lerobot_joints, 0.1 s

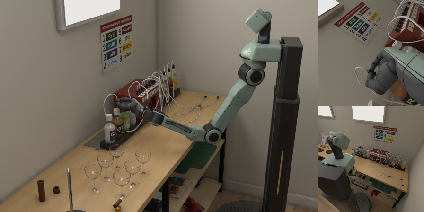R joints -24 27 91 -73 -50 152, 820 150 242, 96 23 13, 24 -97 1, 1, tips 23 41 128, 24 69 131, 8 54 75, -13 52 67. Torso joints 516. Base. Camera 155 2368 1125, 17 -91 -37, -98 -19 0
{"j1.pos": -23.7, "j2.pos": 27.0, "j3.pos": 90.9, "j4.pos": -73.4, "j5.pos": -49.6, "j6.pos": 152.3, "grip.pos": 1, "thumb_x.pos": 22.6, "thumb_y.pos": 41.1, "thumb_z.pos": 128.5, "index_x.pos": 24.5, "index_y.pos": 69.3, "index_z.pos": 130.7, "middle_x.pos": 8.0, "middle_y.pos": 54.0, "middle_z.pos": 75.3, "ring_x.pos": -13.3, "ring_y.pos": 51.7, "ring_z.pos": 67.0, "t1.pos": 516.2, "forward.pos": 0.0, "left.pos": 0.0, "turn_left.pos": 0.0}

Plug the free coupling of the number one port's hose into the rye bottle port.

{"j1.pos": -23.9, "j2.pos": 27.6, "j3.pos": 88.9, "j4.pos": -75.6, "j5.pos": -50.0, "j6.pos": 156.1, "grip.pos": 0, "thumb_x.pos": 22.7, "thumb_y.pos": 45.6, "thumb_z.pos": 126.4, "index_x.pos": 25.8, "index_y.pos": 63.9, "index_z.pos": 127.3, "middle_x.pos": 8.0, "middle_y.pos": 54.0, "middle_z.pos": 75.2, "ring_x.pos": -13.3, "ring_y.pos": 50.9, "ring_z.pos": 67.4, "t1.pos": 516.2, "forward.pos": 0.1, "left.pos": 0.0, "turn_left.pos": 0.0}
